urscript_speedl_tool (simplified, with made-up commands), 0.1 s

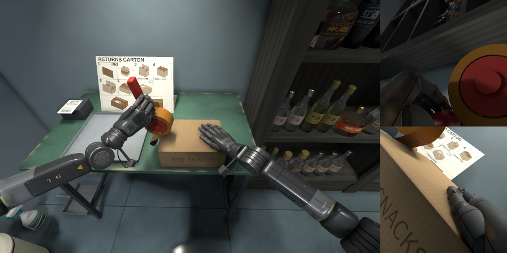R 91 558 441, -25 89 38, -48 -45 75, 28, tips 49 106 74, 27 144 97, 4 154 102, -18 145 97, -40 123 85. L -157 355 479, 7 -1 100, -86 51 7, 16, tips 8 -27 124, 21 -56 124, 4 -61 125, -13 -67 121, -26 -70 109. Base. Head 3 41. Camera 1364, 0 69 72, 100 0 0

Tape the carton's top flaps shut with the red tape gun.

right: speedl(in_tool([0.000, 0.000, 0.000, 0.00, 0.00, 0.00]), a=5)
right: rq_move(221)
right: set_thumb([0.000, 0.000, 0.000])
right: set_index([0.000, 0.000, 0.000])
right: set_middle([0.000, 0.000, 0.000])
right: set_ring([0.000, 0.000, 0.000])
right: set_little([0.000, 0.000, 0.000])
left: speedl(in_tool([-0.047, 0.057, -0.005, 0.00, 0.00, 0.00]), a=5)
left: rq_move(252)
left: set_thumb([0.000, 0.000, 0.000])
left: set_index([0.000, 0.000, 0.000])
left: set_middle([0.000, 0.000, 0.000])
left: set_ring([0.000, 0.000, 0.000])
left: set_little([0.000, 0.000, 0.000])
set_base([0.000, 0.000, 0.00])
set_head([0.00, 0.00])
